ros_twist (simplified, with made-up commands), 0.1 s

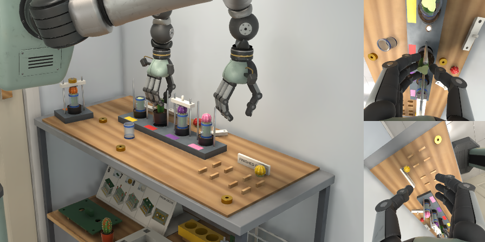R 559 -207 1058, -3 0 -100, -98 20 3, 47, tips 0 -33 145, 23 31 147, 0 32 147, -23 31 147. L 557 228 962, -4 -1 -100, 98 21 -4, 23, tips 0 20 145, 23 -16 146, 0 -21 147, -23 -14 146. Base. Camera -301 -1345 1578, 48 80 -36, 86 -51 1

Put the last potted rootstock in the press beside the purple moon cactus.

right_twist: {linear: {x: 0.000, y: 0.000, z: 0.000}, angular: {x: 0.00, y: 0.00, z: 0.00}}
right_gripper: {position: 0.047}
right_thumb: {thumb_x: 0.000, thumb_y: 0.000, thumb_z: 0.000}
right_index: {index_x: 0.000, index_y: 0.000, index_z: 0.000}
right_middle: {middle_x: 0.000, middle_y: 0.000, middle_z: 0.000}
right_ring: {ring_x: 0.000, ring_y: 0.000, ring_z: 0.000}
left_twist: {linear: {x: 0.000, y: 0.004, z: -0.066}, angular: {x: 0.00, y: 0.00, z: 0.00}}
left_gripper: {position: 0.009}
left_thumb: {thumb_x: 0.000, thumb_y: 0.000, thumb_z: 0.000}
left_index: {index_x: 0.000, index_y: 0.000, index_z: 0.000}
left_middle: {middle_x: 0.000, middle_y: 0.000, middle_z: 0.000}
left_ring: {ring_x: 0.000, ring_y: 0.000, ring_z: 0.000}
cmd_vel: {linear: {x: 0.000, y: 0.000}, angular: {z: 0.00}}
